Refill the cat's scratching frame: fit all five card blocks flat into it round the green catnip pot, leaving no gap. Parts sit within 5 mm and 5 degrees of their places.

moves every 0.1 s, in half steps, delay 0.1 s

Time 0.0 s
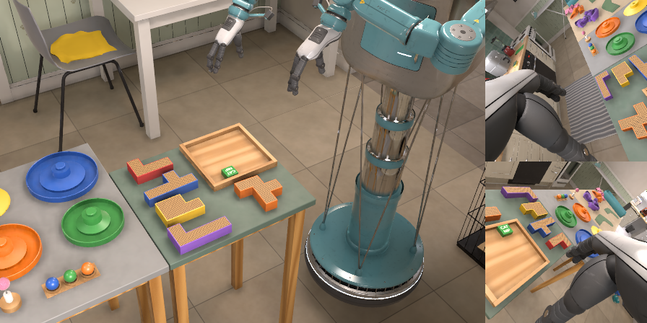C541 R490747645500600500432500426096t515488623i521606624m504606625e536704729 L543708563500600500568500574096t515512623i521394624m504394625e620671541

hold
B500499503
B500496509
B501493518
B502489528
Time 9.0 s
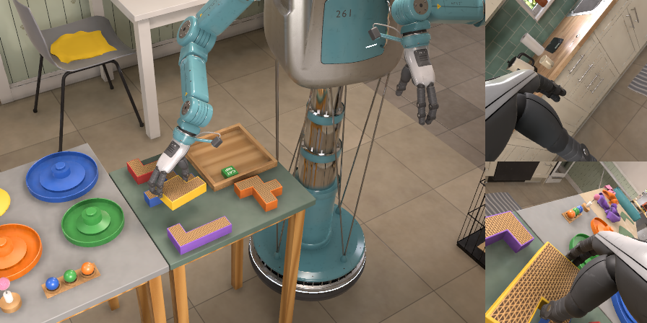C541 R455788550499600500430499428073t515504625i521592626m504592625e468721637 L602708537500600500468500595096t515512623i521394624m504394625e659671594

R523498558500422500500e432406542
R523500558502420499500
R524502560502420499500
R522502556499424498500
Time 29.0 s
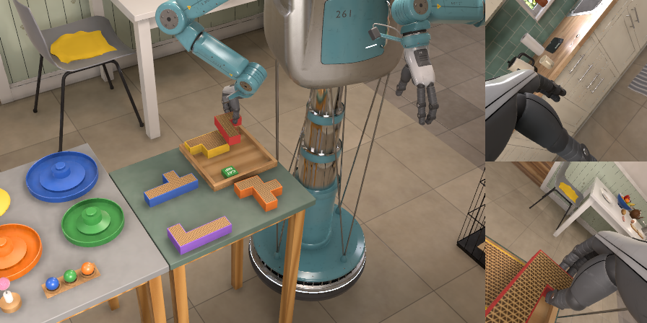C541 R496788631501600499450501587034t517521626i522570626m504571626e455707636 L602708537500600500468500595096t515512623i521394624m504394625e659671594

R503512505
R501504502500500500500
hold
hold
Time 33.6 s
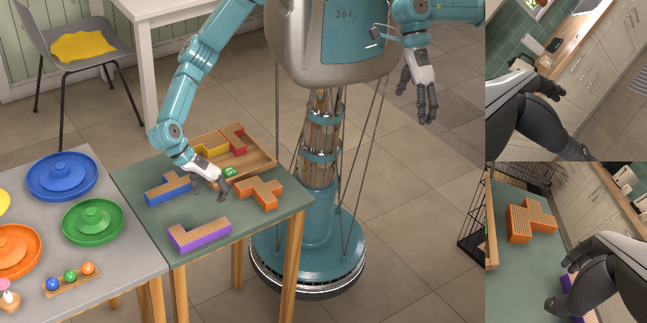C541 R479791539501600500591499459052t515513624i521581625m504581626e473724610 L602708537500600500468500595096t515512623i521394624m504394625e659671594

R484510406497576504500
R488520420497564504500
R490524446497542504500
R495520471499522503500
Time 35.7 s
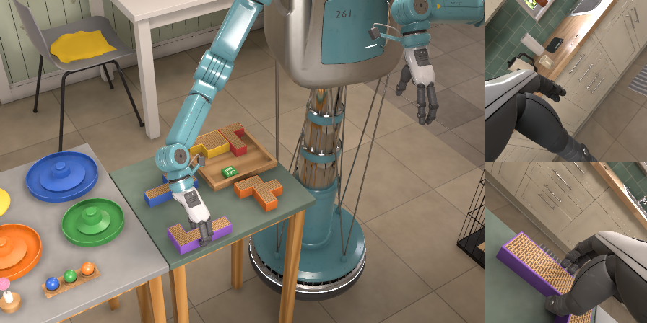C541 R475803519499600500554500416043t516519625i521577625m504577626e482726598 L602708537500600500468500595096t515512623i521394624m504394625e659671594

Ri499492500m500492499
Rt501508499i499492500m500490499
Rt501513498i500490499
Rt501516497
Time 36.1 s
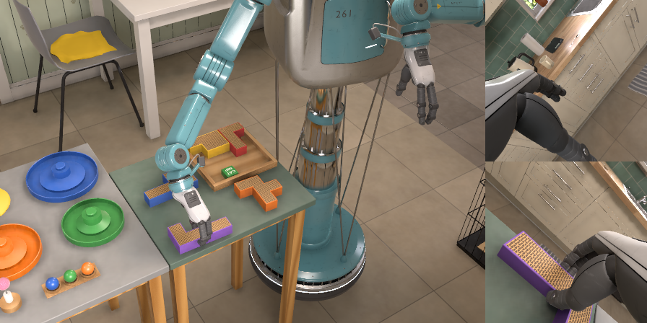C541 R475803519499600499554500416034t517522625i521571626m504571627e482726598 L602708537500600500468500595096t515512623i521394624m504394625e659671594

Rt500518497i500492499m500493498
Rt500520497
Rt500521496
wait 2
R502492499
R502478499
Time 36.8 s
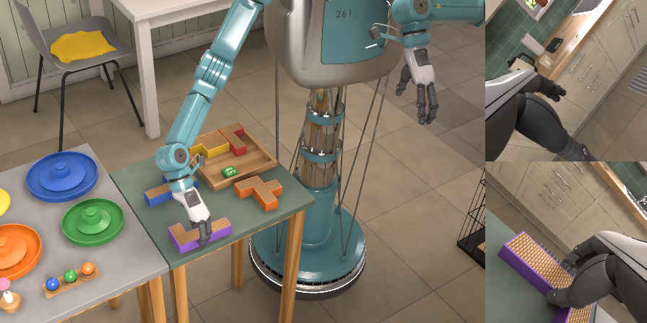C541 R475802519499600500554500416033t517524626i521572627m504572627e482726599 L602708537500600500468500595096t515512623i521394624m504394625e659671594

R502452503500498500500
R504432516500494500500
R514436538500482500500e480504555
R524454560500470500500
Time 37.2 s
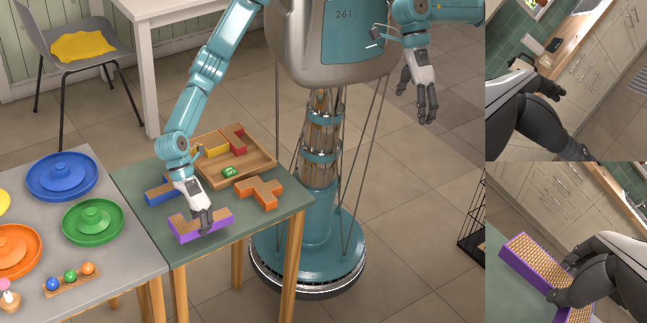C541 R476792521499600499557500418033t517524626i521572627m504572627e479726604 L602708537500600500468500595096t515512623i521394624m504394625e659671594

R533478580500460500500
R539492595499454498500
R543500602501450497500
R543502602502448499500
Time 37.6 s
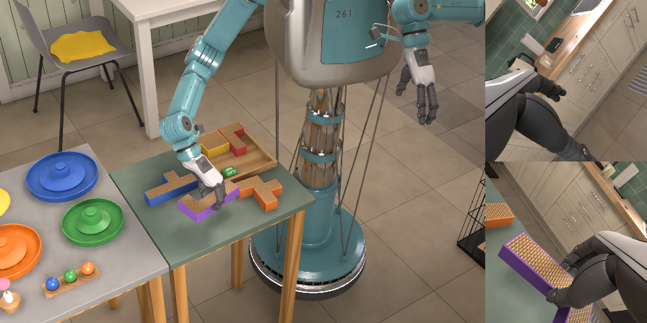C541 R483787539499600498578500438033t517524626i521572627m504572627e475727618 L602708537500600500468500595096t515512623i521394624m504394625e659671594

R541502603500448500500
R541502603499448498500
R541500603501448497500
R542500600502450499500
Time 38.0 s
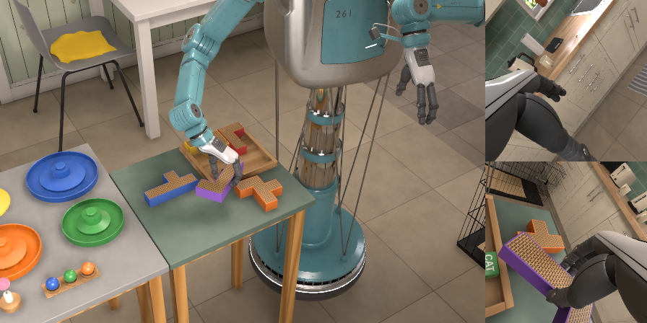C541 R492788560499600498596500471033t517524626i521572627m504572627e472725632 L602708537500600500468500595096t515512623i521394624m504394625e659671594

R542502600502450499500
R543502602502448499500
R541500603502448499500e493480545
R540500601500450500500
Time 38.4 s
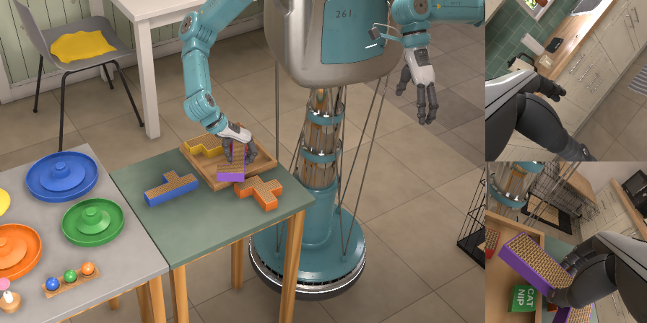C541 R502788584500600498599500513033t517524626i521572627m504572627e469719645 L602708537500600500468500595096t515512623i521394624m504394625e659671594

R541500598500450500500
R540500597502452499500
R532506583502458499500
R524510564502468499500
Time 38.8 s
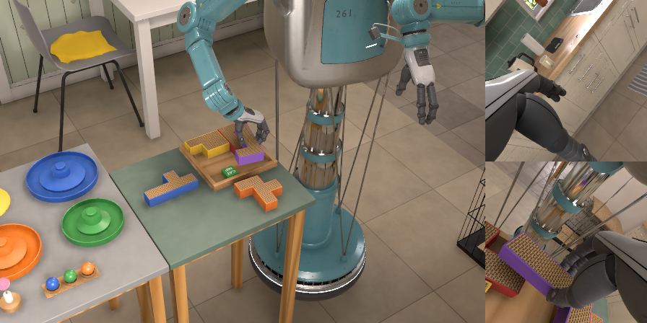C541 R510788604501600498589500546033t517524626i521572627m504572627e467715652 L602708537500600500468500595096t515512623i521394624m504394625e659671594

R517514539502480499500
R510516517
R503512505500498500500
hold
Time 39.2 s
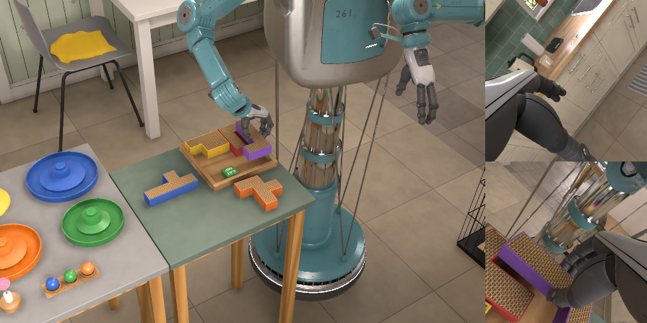C541 R513791609501600499584500554033t517524626i521572627m504572627e467715652 L602708537500600500468500595096t515512623i521394624m504394625e659671594

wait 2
R498500497500496500500
R498502497500492500500
R500506496501492502500
R500508500
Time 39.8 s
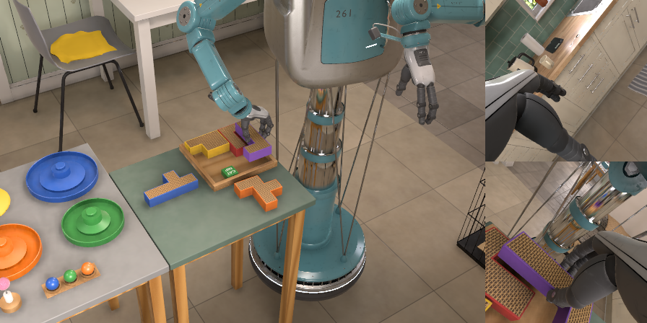C541 R512791609501600499582500557033t517524626i521572627m504572627e467715650 L602708537500600500468500595096t515512623i521394624m504394625e659671594

R500510500
R500512500
R500516500e511510503
R500520500
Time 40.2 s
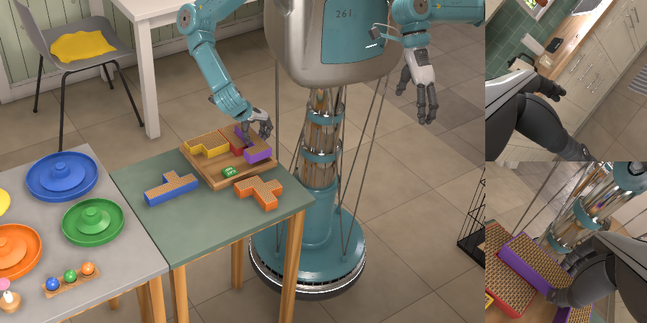C541 R512793609500600499582500557033t517524626i521572627m504572627e467716650 L602708537500600500468500595096t515512623i521394624m504394625e659671594

R502520499
R502520499
R502522499
R501520502
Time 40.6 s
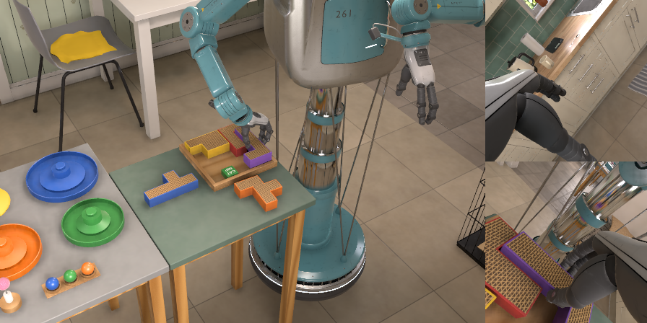C541 R512798609500600499582500557033t517524626i521572627m504572627e470719649 L602708537500600500468500595096t515512623i521394624m504394625e659671594

R501514502
R502506499
hold
R500500500
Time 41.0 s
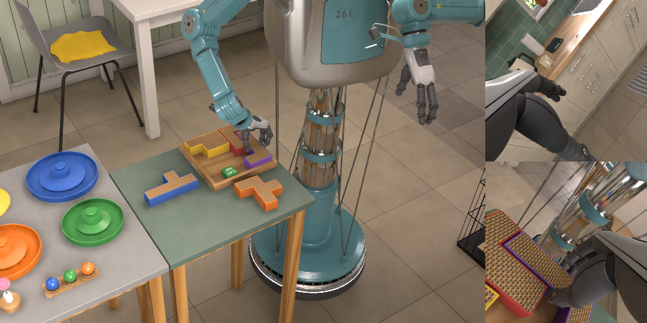C541 R513801609500600499582500557033t517524626i521572627m504572627e470719649 L602708537500600500468500595096t515512623i521394624m504394625e659671594

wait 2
Rt499502499i500495499m500496499
R501500502t501500500i500499500m500499500
Rt500499500i500501500m500501500
Rt501500500i500503500m500502500
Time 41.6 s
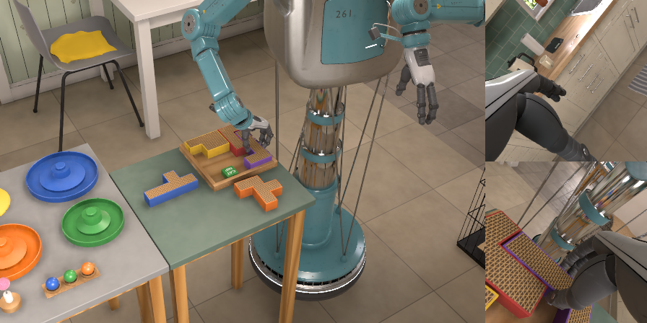C541 R513801609500600499582500557036t517521626i521572627m504572627e470719649 L602708537500600500468500595096t515512623i521394624m504394625e659671594

R500490500t500499500i500503500m500503500
R499476498500502500500t500498500i500503500m500503500
R488460491500510500500t499493499i500505499m500507499
R471452482500522500500t499490499i500508499m500510499
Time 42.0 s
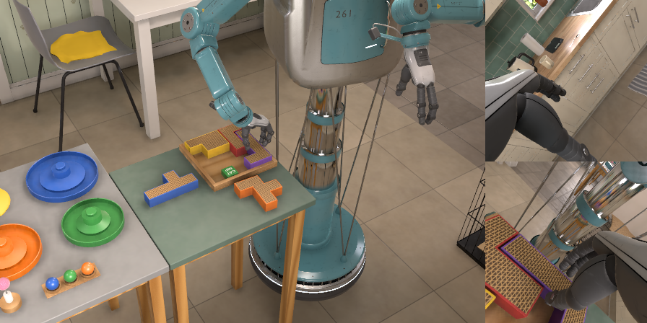C541 R513797609500600499583500556040t517520626i521576627m503575627e470719649 L602708537500600500468500595096t515512623i521394624m504394625e659671594

R447466466500538500500t499487499i500512499m501514499
R425486452500554500500t499486499i500514499m501516499e499488523
R411498442500566500500t499484499i500516499m500517499
R405502441500570500500t499486499i500513499m500513499
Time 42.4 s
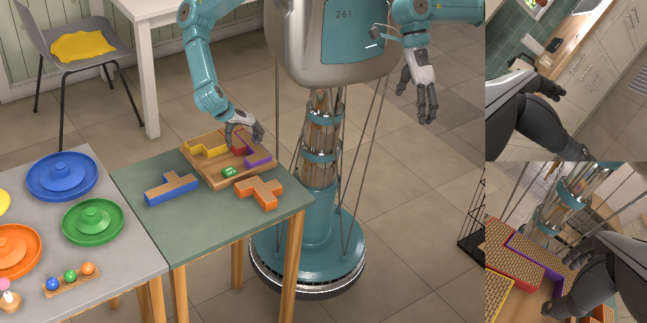C541 R498791599500600499598500522075t515503625i521592625m504594626e467714654 L602708537500600500468500595096t515512623i521394624m504394625e659671594

R402502440498572501500i500508500m500507500
R404500439498572501500m500502500
R403500437498572501500
R405500436500570500500m500499500
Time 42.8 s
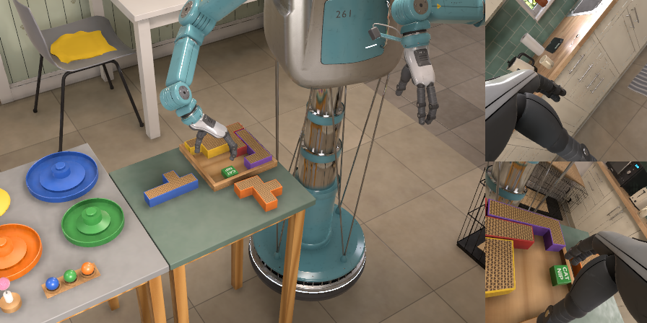C541 R477791586500600499595500470092t515493624i522600625m504601625e469716653 L602708537500600500468500595096t515512623i521394624m504394625e659671594

R404502439501570502500
R407502440499570503500
R417512445499564503500
R429522455499554503500
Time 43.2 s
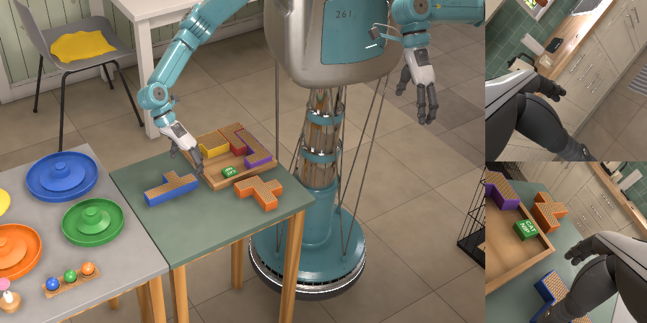C541 R460792575500600499573500431092t515493624i522600625m504600625e469718649 L602708537500600500468500595096t515512623i521394624m504394625e659671594

R453524469499534503500
R475520484500518500500
R492512493
hold
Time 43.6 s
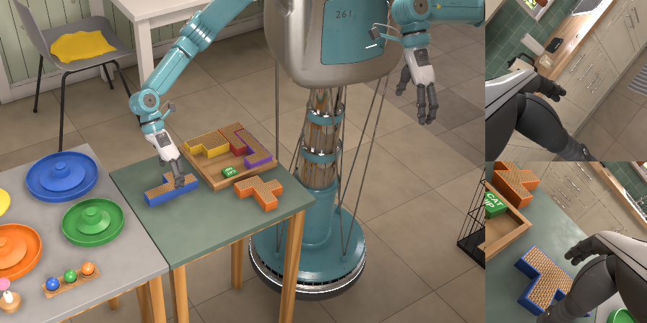C541 R451796570500600499555500417092t515493624i522600625m504600625e470721643 L602708537500600500468500595096t515512623i521394624m504394625e659671594

R500500500499500503500
R501500502
hold
hold
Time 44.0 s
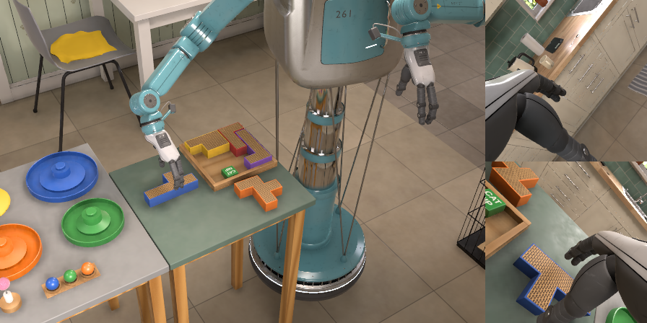C541 R451796570499600499555500417092t515493624i522600625m504600625e470721644 L602708537500600500468500595096t515512623i521394624m504394625e659671594

R500504500
R500512500
R500522500
R500530500
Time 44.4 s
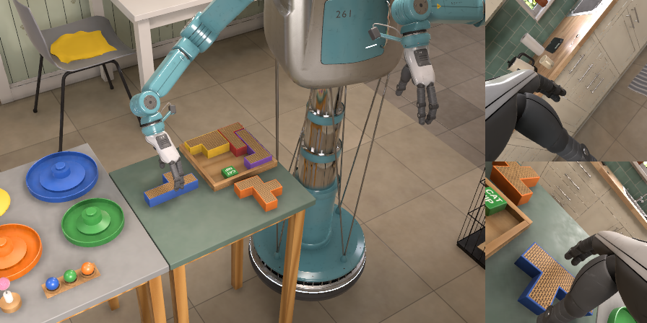C541 R451799570499600499555500417092t515493624i522600625m504600625e471722642 L602708537500600500468500595096t515512623i521394624m504394625e659671594

R500526500
R498516501
R500508500
hold
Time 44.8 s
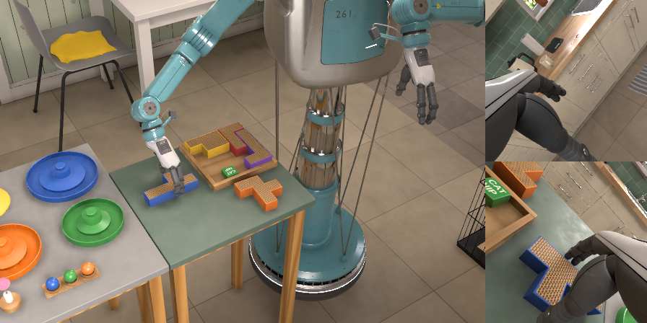C541 R451803570499600499555500417092t515493624i522600625m504600625e471723640 L602708537500600500468500595096t515512623i521394624m504394625e659671594

R500500500
hold
Rt500504500i500497500m500498500
Rt500510500i500492500m500492500
Rt500513500i500488500m500488500
Rt500512500i500489500m500488500
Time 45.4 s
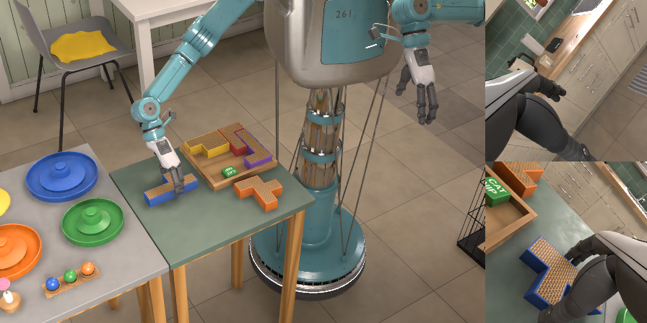C541 R451803570499600499555500417080t515500624i521595626m504596625e471723640 L602708537500600500468500595096t515512623i521394624m504394625e659671594

Rt500502500i499500500m500499500
Rt501512501i499496501m500500499
Rt501523500i499489501m500497500
Rt501530498i500482500m500492499
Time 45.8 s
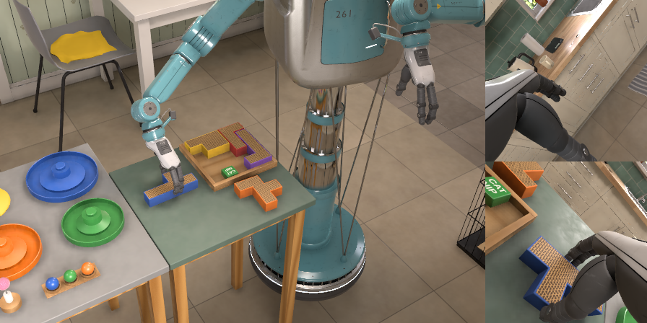C541 R451803570499600499555500417075t515503624i521593626m504593625e471723640 L602708537500600500468500595096t515512623i521394624m504394625e659671594

Rt501527498i500481500m500490500
Rt501527498i500480500m500489500
hold
Rm500490499
Rt502528497
hold
Re483484503
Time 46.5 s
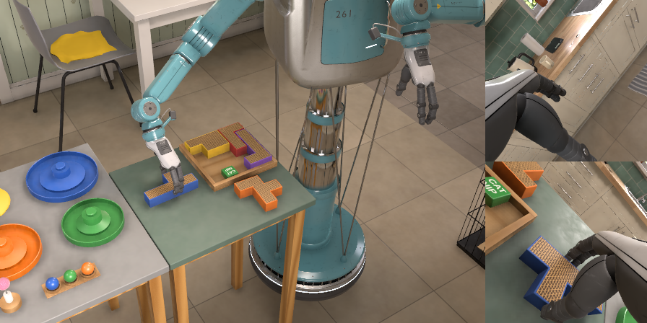C541 R451803570499600499555500417073t515504625i521592626m504592625e471723640 L602708537500600500468500595096t515512623i521394624m504394625e659671594

R499500498e461466503
Re451456502
Re452456497
R501500502e457456492
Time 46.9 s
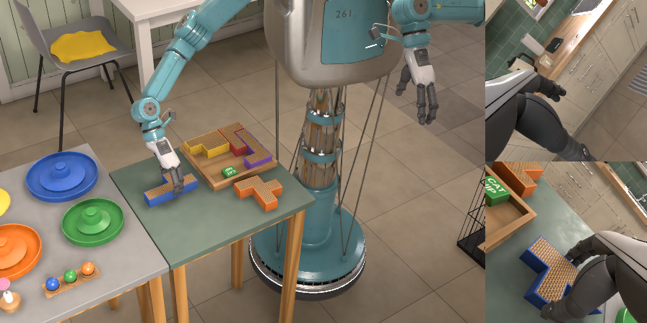C541 R451803569499600499555500417073t515504624i521592626m504593625e465718641 L602708537500600500468500595096t515512623i521394624m504394625e659671594

Re460456486
Re463458482
Re468462479
Re471464477
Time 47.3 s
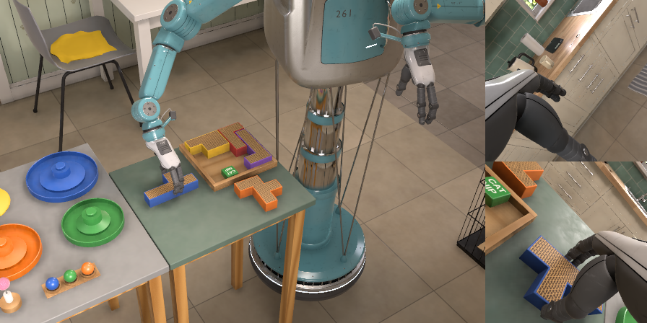C541 R451803570499600499555500417073t515504624i521592626m504593625e455707637 L602708537500600500468500595096t515512623i521394624m504394625e659671594

R500496500e478468480
R500486500e484476493
R502470499500502500500e484470509
R506444499500506500500
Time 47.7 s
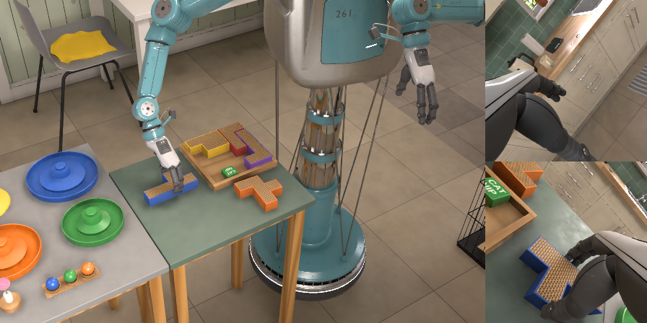C541 R451802570499600499555500417073t515504624i521592626m504593625e451702634 L602708537500600500468500595096t515512623i521394624m504394625e659671594

R512436500500510500500
R518454499500514500500
R521478500500516500500
R520486498500516500500
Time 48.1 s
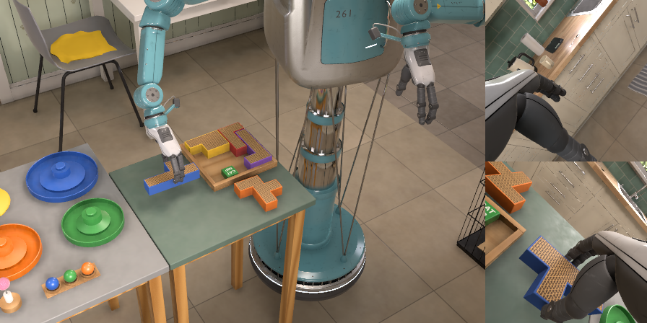C541 R453791570498600500549501413073t515504624i521592626m504593625e446691637 L602708537500600500468500595096t515512623i521394624m504394625e659671594

R520488503500518500500
R521490504502518499500e497486506
R522490502499516498500e505504522
R521492500499516498500e512518534
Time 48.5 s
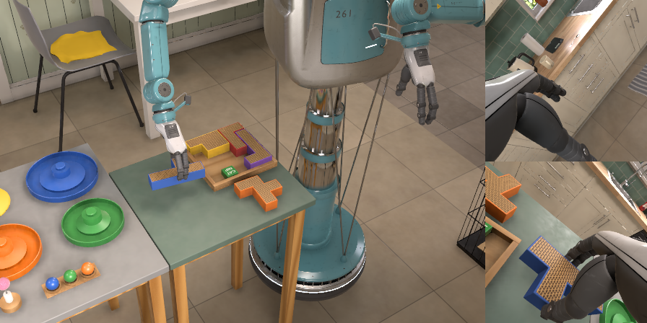C541 R457789570498600500538501408073t515504624i521592626m504593625e444685637 L602708537500600500468500595096t515512623i521394624m504394625e659671594

R519496501499516498500e520530544
R515500503500518500500e532546558
R514500504499518503500
R515500503499516503500
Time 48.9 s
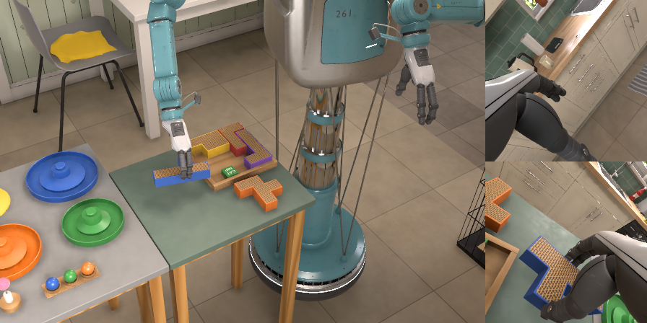C541 R462788570499600500525500403073t515504624i521592626m504593625e451695649 L602708537500600500468500595096t515512623i521394624m504394625e659671594

R515500503500516500500
R515500503500516500500
R515500503500516500500
R517500502500516500500
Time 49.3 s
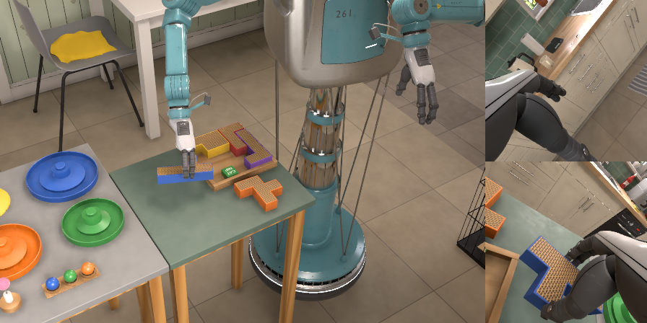C541 R465788571498600500514500401073t515504624i521592626m504593625e460704657 L602708537500600500468500595096t515512623i521394624m504394625e659671594

R525500509500528500500e566550537
R543502520500552500500e621576554
R555500529501570502500e656580558
R555498538501578502500e653558545
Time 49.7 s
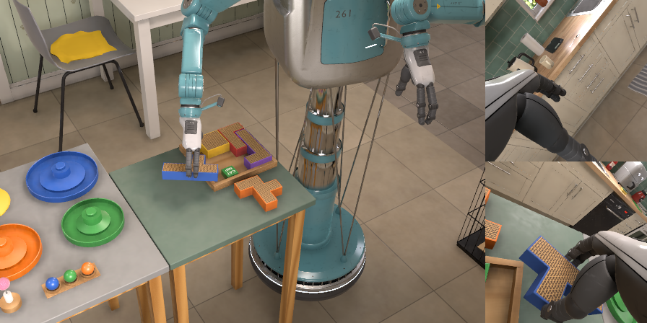C541 R470788573499600500492500400073t515504624i521592626m504593625e474713664 L602708537500600500468500595096t515512623i521394624m504394625e659671594

R546500545499580503500e629532534
R535500551499580503500e607516528
R526502554501572502500e580506520
R518506549501560502500e552500512
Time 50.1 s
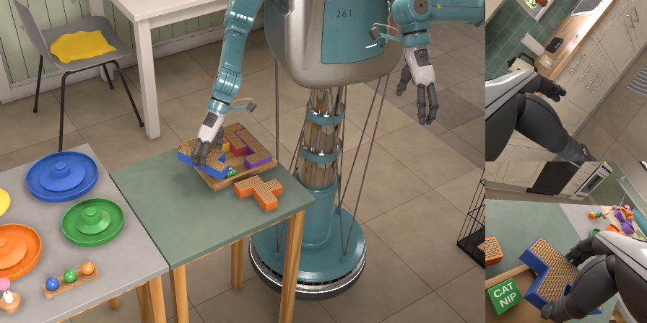C541 R481788584499600502434500425073t515504624i521592626m504593625e506722673 L602708537500600500468500595096t515512623i521394624m504394625e659671594

R510512538501544502500e529498507
R503516521500524500500e507500501
R500516509500510500500e497500499
hold
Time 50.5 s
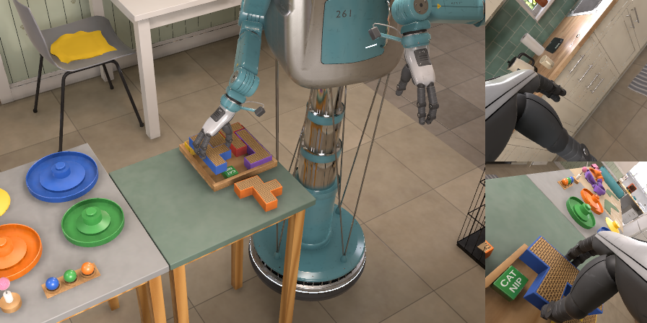C541 R483790591499600502416500445073t515504624i521592626m504593625e509722674 L602708537500600500468500595096t515512623i521394624m504394625e659671594

hold
hold
R499502498
R499504498499500498500e483498498
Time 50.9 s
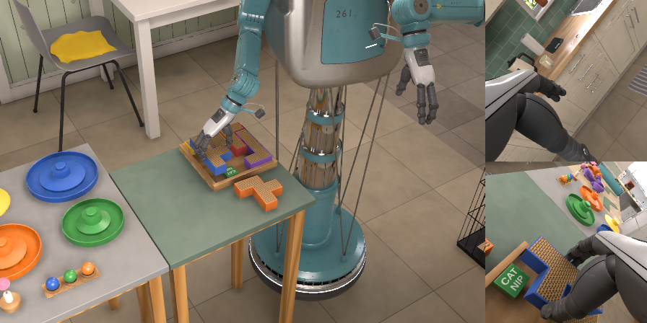C541 R483791591498600502416500446073t515504624i521592626m504593625e509722674 L602708537500600500468500595096t515512623i521394624m504394625e659671594

R500506500e475496500
R500510500e477498499
R502512499t501527498e482500496
R500514500e482500496
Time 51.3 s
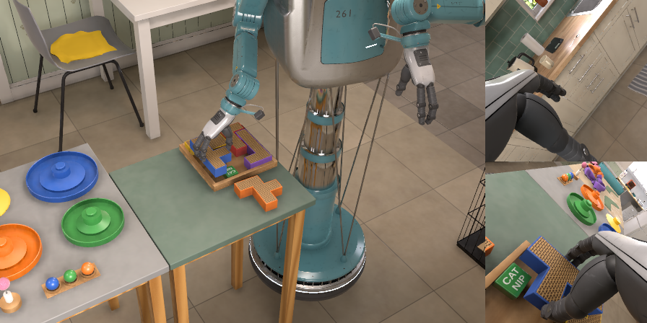C541 R483793590499600502416500446073t515504624i521592626m504593625e504721673 L602708537500600500468500595096t515512623i521394624m504394625e659671594

R500516500e483500494
R500520500e483502494
R500520500e484502493
R500520500e483502491
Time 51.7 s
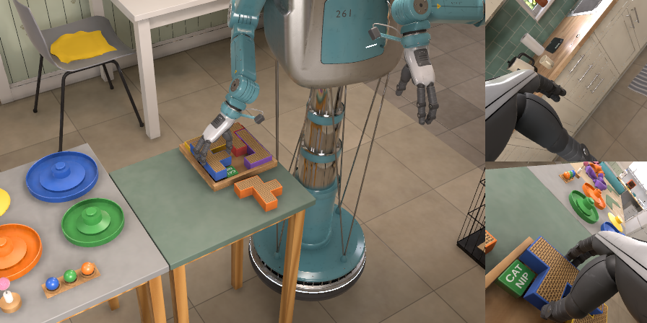C541 R483797591499600502416500446073t515504624i521592626m504592625e501722672 L602708537500600500468500595096t515512623i521394624m504394625e659671594

R502520499e483502491
R500520500e485504490
R500514500e484502493
R500508500e483500494
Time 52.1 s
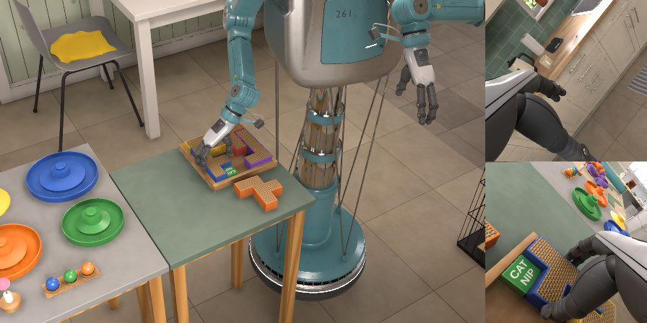C541 R483801590499600502416500446073t515504624i521592626m504592625e498722670 L602708537500600500468500595096t515512623i521394624m504394625e659671594

hold
R500500500
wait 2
R499500498500502500500t500514500i500491500m500495500e493500495
Rt500501500i500500501m500499500e487500493
